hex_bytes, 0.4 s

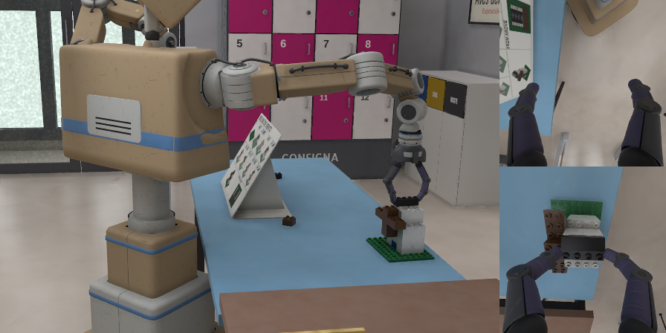R 430 481 1592, 1 100 0, 98 -1 20, 56, tips 0 -37 145, 0 36 146. L -271 333 1960, 0 100 0, -91 0 -40, 126, tips 0 75 146, 0 -73 147. Base. Camera 629, 0 24 97, 100 -1 0

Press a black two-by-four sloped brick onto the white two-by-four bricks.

8097F389F800800800AC78008008008008008007FA80F7FF800800800000800800800800800800800800800
